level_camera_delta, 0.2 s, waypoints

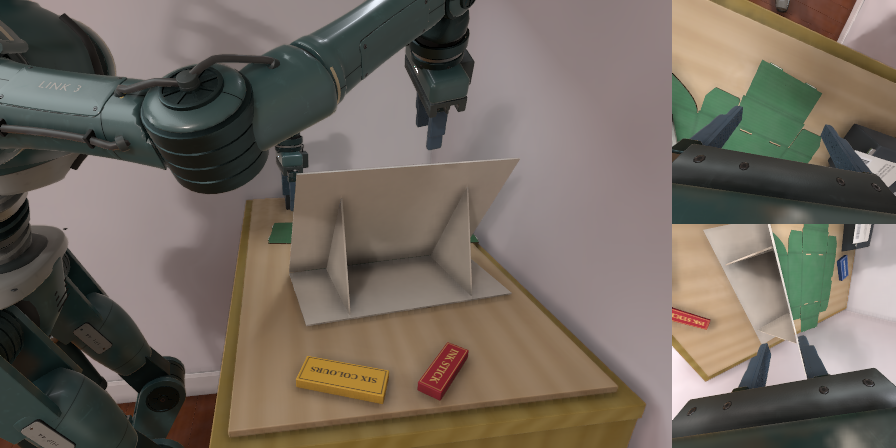R 135 114 629, 10 84 53, -19 -51 84, 40. L -113 351 1006, 0 100 0, -27 0 96, 110. Base. Camera 1237, 0 39 92, 100 0 0

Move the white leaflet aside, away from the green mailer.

R500519520499500500492 L510510499500512500500
